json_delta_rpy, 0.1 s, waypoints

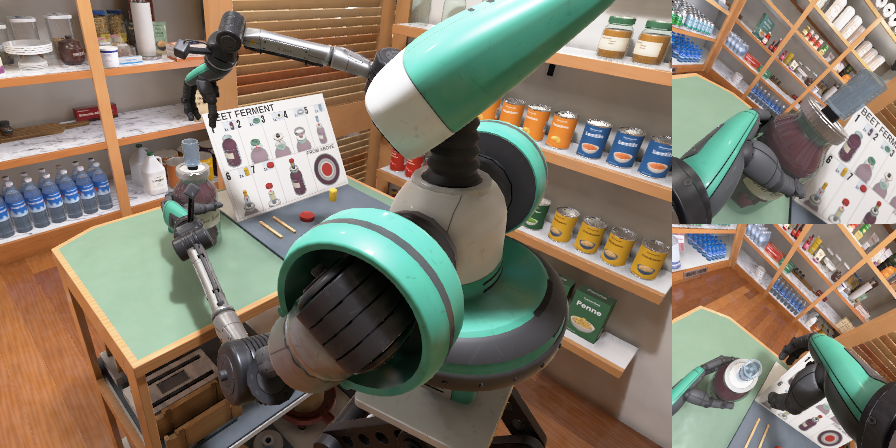R 665 -142 322, 0 0 -100, 99 -14 0, 53, tips 15 12 124, 24 80 125, 6 79 125, -10 41 61, -22 39 55. L 671 -104 123, 32 -93 -18, -95 -32 -1, 96, tips 15 10 123, 21 -108 122, 4 -107 125, -13 -106 122, -28 -102 103. Base. Camera -128 540 652, 45 -73 -51, -83 -55 6

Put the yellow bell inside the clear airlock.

{"right": {"position": {"x": -33.8, "y": -93.0, "z": -10.0}, "rotation": {"roll": 0.6, "pitch": 0.5, "yaw": 1.3}, "thumb": {"thumb_x": 0.6, "thumb_y": 0.6, "thumb_z": -0.1}, "index": {"index_x": -0.1, "index_y": 0.1, "index_z": 0.4}, "middle": {"middle_x": 0.0, "middle_y": 0.0, "middle_z": 0.1}, "ring": {"ring_x": 0.1, "ring_y": -1.7, "ring_z": 3.9}, "little": {"little_x": 0.0, "little_y": -0.1, "little_z": 3.2}}, "left": {"position": {"x": -1.0, "y": -2.7, "z": -0.1}, "rotation": {"roll": -0.1, "pitch": 0.3, "yaw": -0.3}, "grip": 0.90, "thumb": {"thumb_x": -0.9, "thumb_y": -26.3, "thumb_z": 3.2}, "index": {"index_x": 0.0, "index_y": 10.0, "index_z": 2.8}, "middle": {"middle_x": 0.1, "middle_y": 12.6, "middle_z": 1.0}, "ring": {"ring_x": 1.0, "ring_y": 6.6, "ring_z": 1.2}, "little": {"little_x": -0.2, "little_y": 0.0, "little_z": -0.5}}, "base": {"forward": 0.0, "left": 0.2, "turn_left": 0.0}}
